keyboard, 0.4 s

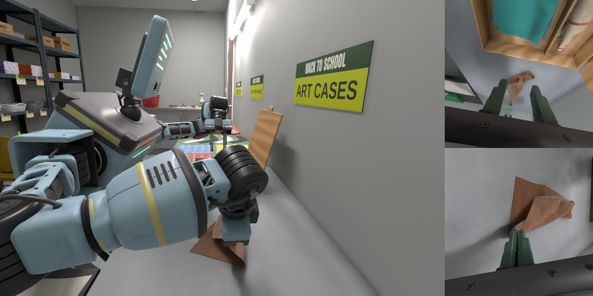R 23 304 446, -3 87 50, -6 -50 86, 2. L -13 220 910, 2 80 -59, 100 0 3, 40. Base. Camera 398, 0 23 97, 100 -2 0

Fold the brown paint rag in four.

R> d23 r9 s10 x2 L> d9 f9 s33 i5 e4 x11
